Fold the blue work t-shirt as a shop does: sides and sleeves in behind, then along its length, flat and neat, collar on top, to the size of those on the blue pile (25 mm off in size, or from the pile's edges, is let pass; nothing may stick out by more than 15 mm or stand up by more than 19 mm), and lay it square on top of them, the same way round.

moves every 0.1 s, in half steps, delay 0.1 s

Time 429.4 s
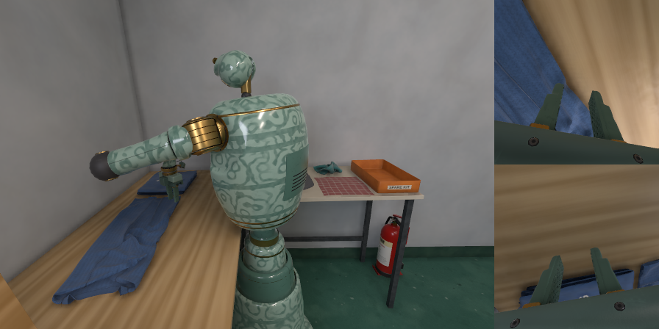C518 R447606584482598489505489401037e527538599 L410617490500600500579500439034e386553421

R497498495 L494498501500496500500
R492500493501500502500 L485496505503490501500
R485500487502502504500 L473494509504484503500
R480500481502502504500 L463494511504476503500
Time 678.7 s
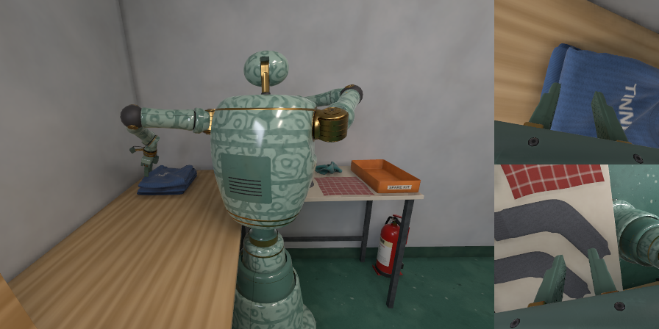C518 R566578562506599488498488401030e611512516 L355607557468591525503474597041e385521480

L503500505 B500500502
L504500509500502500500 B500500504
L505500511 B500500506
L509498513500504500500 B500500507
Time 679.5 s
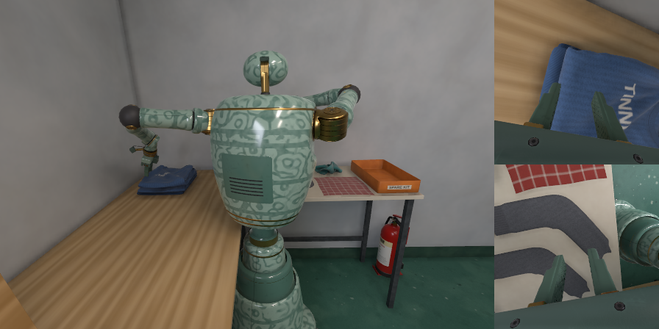C518 R563578564507599488501488401030e610512519 L355607557468591525503475597041e384521480

L517498530502506499500 B500500514
L520498532502506499500 B500500516
L522498536500506500500 B500500517
L523500538500508500500e493510526 B500500518
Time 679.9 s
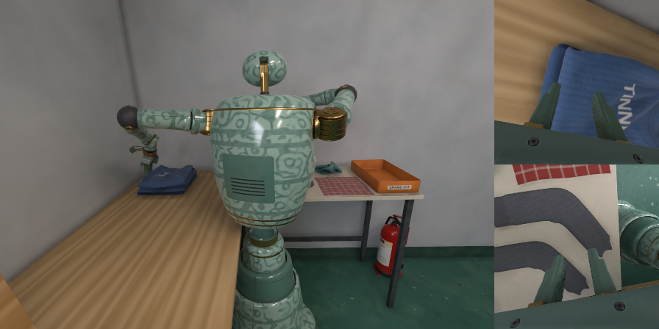C518 R559578566507599488505488401030e607512523 L355607557469591526503474596041e382522479

L524500539500508500500e492512529 B500500519
L526500543500508500500e492510529 B500500520
L528498544500508500500 B500500521
L529498546500510500500 B501500522
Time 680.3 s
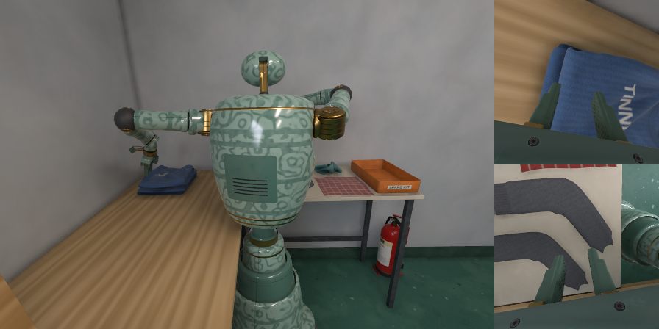C518 R554578569508599489510488401030e604512528 L355607557468591525503474597041e379524478

L529500546500510500500 B501500523
L528500548500510500500 B500500524
L532498551500508500500 B500500524
L532498551500508500500 B500500525
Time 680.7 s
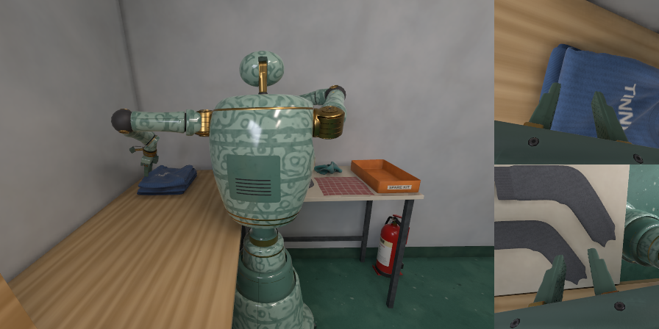C518 R547578572509599489517488402030e599512535 L355607557468592525503475597041e377525477

L533500553500510500500 B500500525
L533500553500512500500 B500500525
L535500552502510499500 B500500526
L533498553502510499500 B500500526
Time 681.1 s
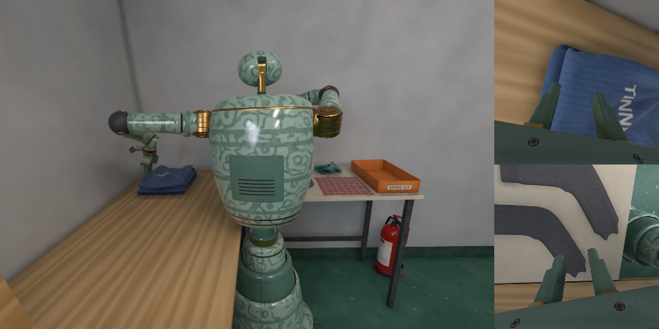C518 R539578574509599490524488404030e594512541 L354608557468592525503475597041e374526476

L533498553500510500500 B500500526
L533498553500510500500 B500500525
L533498553500510500500 B500500525
L532500551500510500500 B500500525
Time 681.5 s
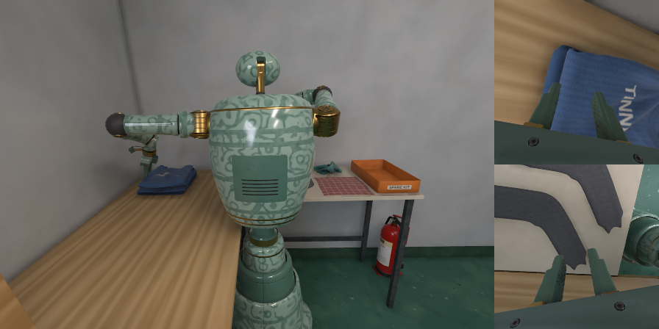C518 R530578576510599491531488406030e588512547 L354607556469592525502474597041e372528475

L532500551501510502500 B501500525
L532500551501510502500 B501500525
L531498549500510500500 B500500524
L530498548500510500500 B500500523
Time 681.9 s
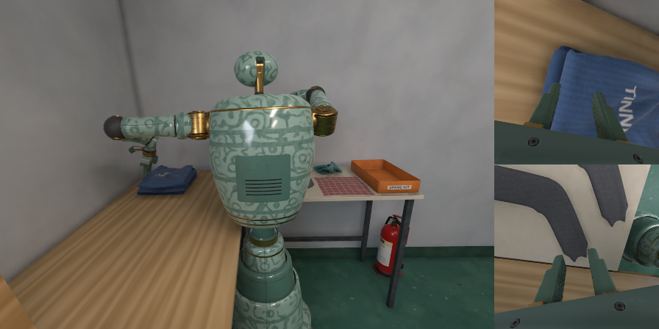C518 R522578578511599492538488408030e582512553 L354608556468591525502474597041e370531474

L528498544502508499500 B500500522
L527500545502508499500 B500500521
L526500543500508500500 B500500520
L524498539500508500500 B500500519
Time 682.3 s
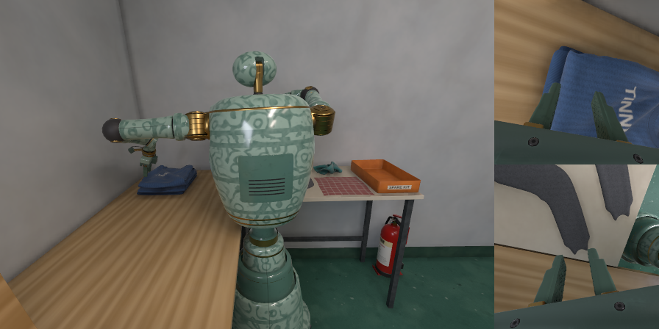C518 R515578578511599492544488411030e576512558 L354608556468591525502474597041e369533472

L525498537500508500500 B500500519
L522498536500506500500 B500500518
L520498532500506500500 B500500516
L519500529500506500500 B500500514
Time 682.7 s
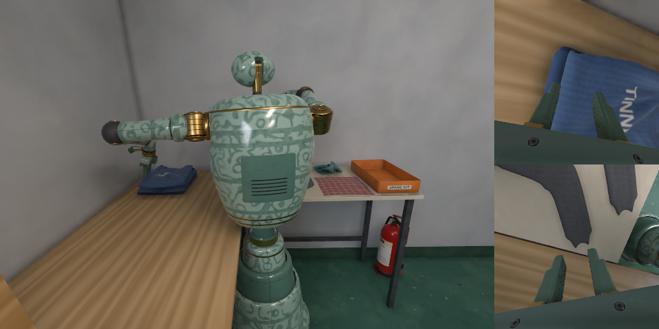C518 R508578578512599493548488413030e570512561 L354607556468592525502474597041e368535472

L518500527500506500500 B500500513
L514498524500504500500 B500500512
L512498521500504500500 B500500510
L511498517 B500500509
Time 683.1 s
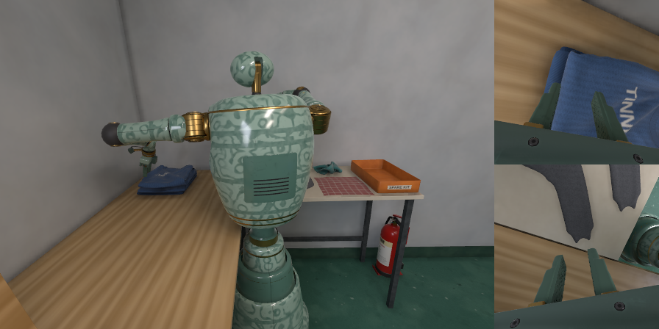C518 R504578578512599493552488415030e567512564 L354608556468592525502475597041e368536471

L510498515501502502500 B500500507
L508498512501502502500 B500499506
L506500508 B500500504
L504500504
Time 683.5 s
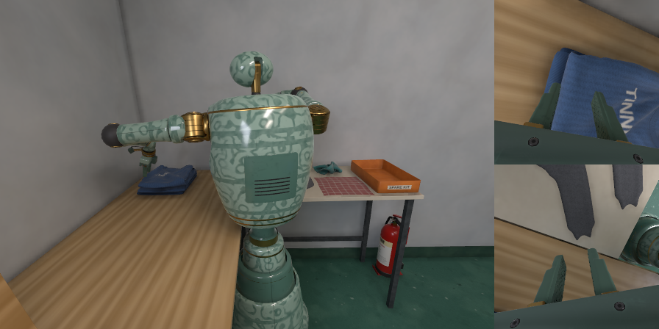C518 R501578578512599494554488416030e565512565 L354607556468591525502474597041e368537471

L505500506502502499500 B500500501
L508498512
L509498513500504500500 B500500503
L508498512e500494513 B500500504
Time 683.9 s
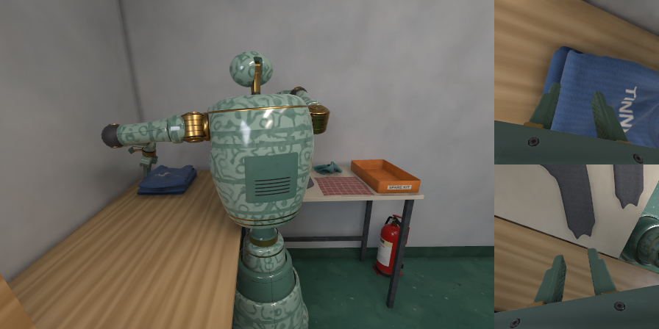C518 R501578578512599494554488417030e564512565 L355608556468591526502474596041e368538471

L506500513 B500500506
L510498515500502500500 B500500507
L513500518500504500500 B500500509
L513498522500506500500 B500500511
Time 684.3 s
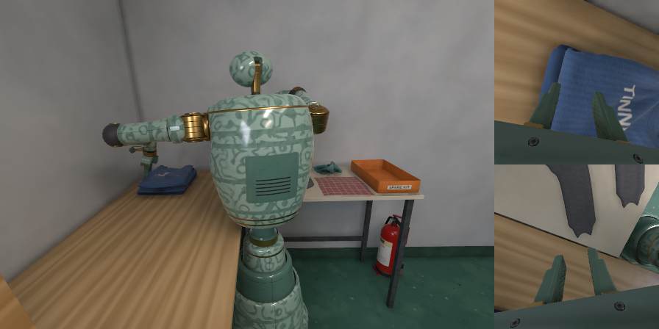C518 R499578578512599494555488418030e562512566 L355607557468591525503474597041e368537472

L515498526500506500500 B500500512
L519498529500506500500 B500500513
L520500532500506500500 B500500515
L521500534500506500500 B501500516
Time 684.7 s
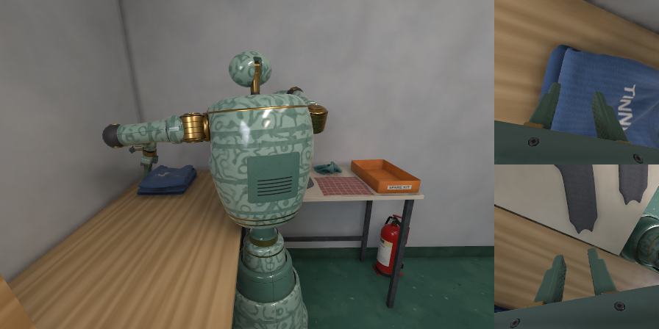C518 R495578578512599494558488419030e559512568 L355607557468591525503474597041e369538472

L522498536500506500500 B501500517
L527498540500508500500 B500500518
L528498542500508500500 B500500520
L528498544502508499500 B500500521
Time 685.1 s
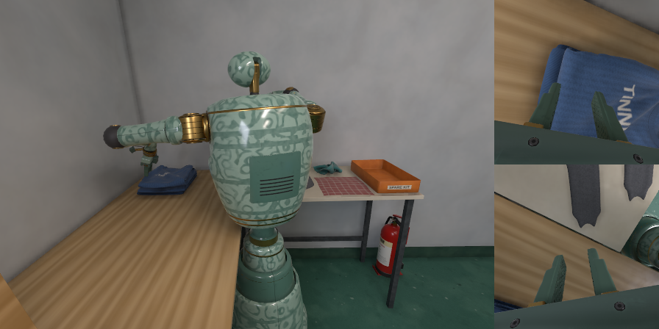C518 R489578577513599495562488422030e554512570 L355607558468592525503475597041e369539472

L529500546502510499500 B500500522
L530502548500510500500 B500500523
L531500549500510500500 B500499523
L532498551500510500500 B500499524
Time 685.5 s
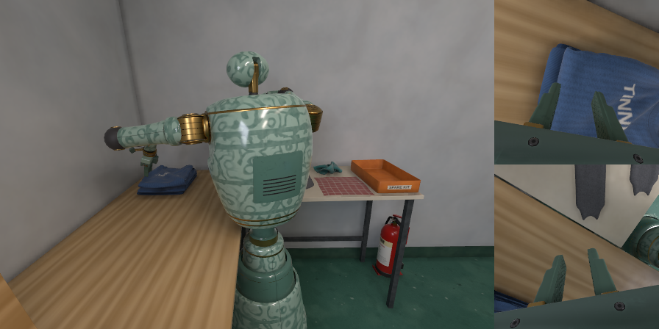C518 R482578576513599496567488427030e547512573 L355608558469592525503474597041e370540472

L535498552500510500500 B500500524
L535498552501510502500 B500500525
L533498553500510500500 B500500525
L534498555500510500500 B500500526
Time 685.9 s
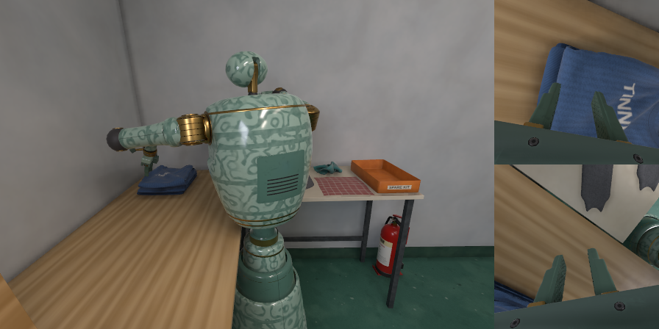C518 R475578574513599497572488431030e539512575 L355608558469591525504474597041e372542472

L536498556500510500500 B500500526
L536500554501510502500 B500500526
L536498554502510499500 B500500526
L534498555502512499500 B500500525
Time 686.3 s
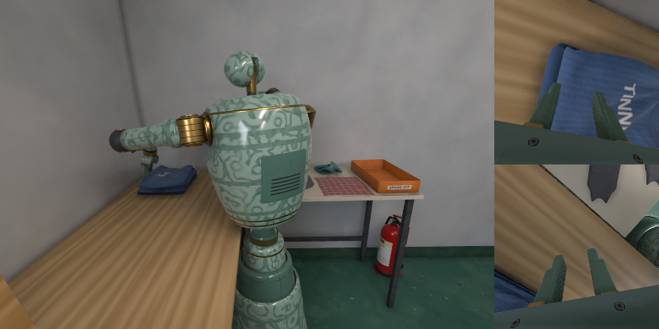C518 R467578571514599498577488437030e531512577 L355608558468592525503475597041e374543472

L534498555500510500500 B500500525
L535498552500510500500 B500500525
L535498552500510500500e518496545 B500500525
L531498549501510502500 B501500523
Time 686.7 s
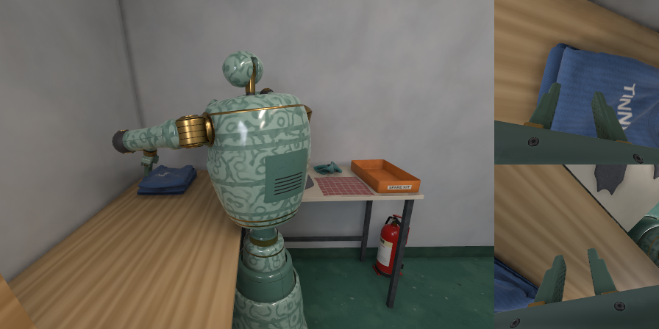C518 R459578567514599499581488443030e522512579 L355607558469592525503475597041e377544472

L531498549501510502500 B501500522
L530500548500510500500 B500499522
L529500546500508500500 B500499522
L529498541502508499500 B500500521
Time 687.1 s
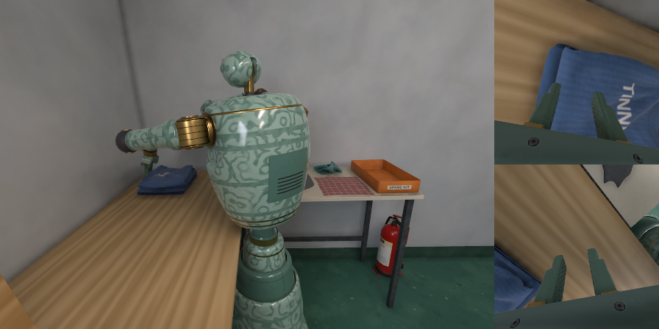C518 R452578564514599499585488448030e515512580 L355608559469592525504475597041e380544473

L527498540502508499500 B500500519
L523500538500508500500 B500500518
L524498535500506500500 B500500517
L522498531500506500500 B500500515
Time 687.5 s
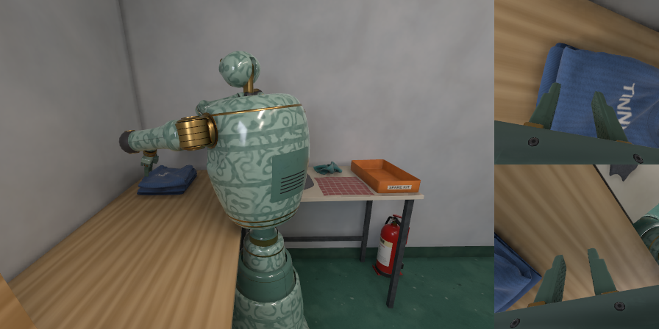C518 R446578561514599500588488453030e508512580 L355608558469592526504474597041e383544473

L519498529500506500500 B500500514
L518500527501506502500 B500500513
L514498524501504502500 B500500511
L514498520500504500500 B500500509
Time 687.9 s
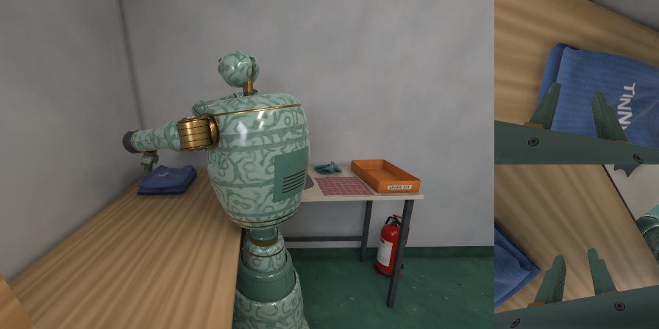C518 R443578558514599501590488457030e503512580 L356607558469591526504474597041e386545473

L512498516 B500500508
L509500513500502500500 B500500507
L504500509 B500500505
L505498506 B500500503
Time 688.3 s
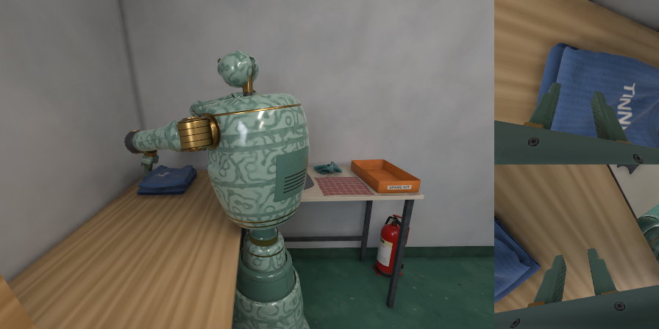C518 R440578556514599501591488459030e501512580 L355607558469592525504474597041e388545473

L504498503
hold
hold
R493506499501502502500
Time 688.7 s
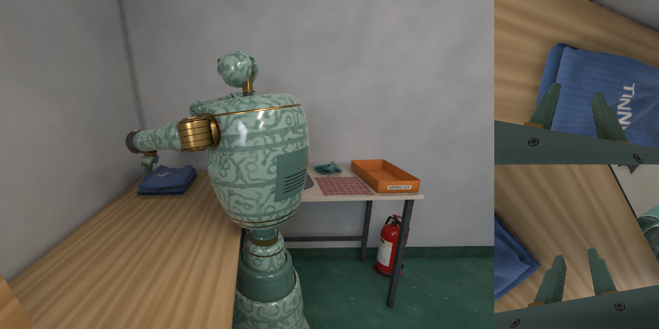C518 R440578556514599501591488460030e500512580 L356607559469591525503474597041e388545474

R483514497503506505503 L499500498
R470524497504512512500 L499504498
R459532498505518515500 L498506496501500502500
R447542497505522520500 L498506496
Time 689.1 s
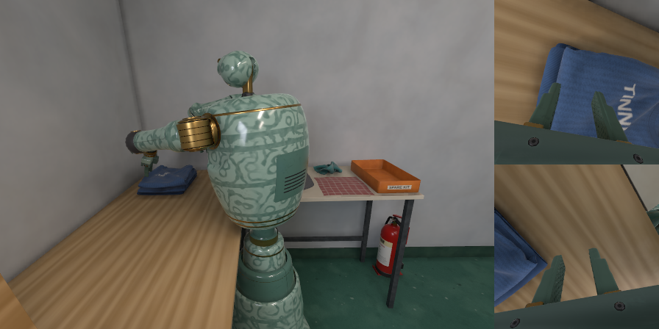C518 R435582556508600502589494454033e498514579 L355608558468591525503474597041e388545474

R438548497506524521500 L497506495503500501500
R439550499507526523500 L497508495503498501500
R443548497508528525503 L497508495
R450544498508528525500 L498508496501500502500
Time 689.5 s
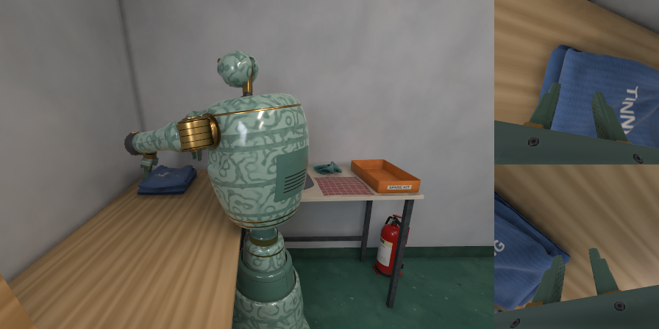C518 R423592555495600507579508439033e493520577 L355610557467591526503473596041e388546472

R454540498508526525500 L500508496501500502500
R457538499504528522500 L500508496
R462536499498532519500 L500508496
R464536500495534518500 L500508496
